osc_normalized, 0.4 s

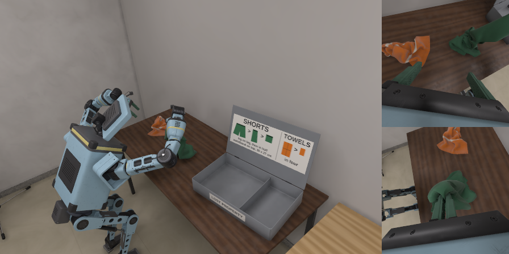R 557 -221 313, 9 56 -82, 99 -16 0, 5. L 510 168 313, 44 -39 -81, -65 -76 1, 110. Base. Camera -305 -1513 1267, 53 66 -53, 74 -66 -9

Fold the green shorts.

[0.013, 0.063, 0.427, 0.275, -0.046, -0.049, 1.00, 0.000, -0.037, 0.006, -0.071, -0.075, -0.260, -1.00, 0.000, 0.000, 0.000]
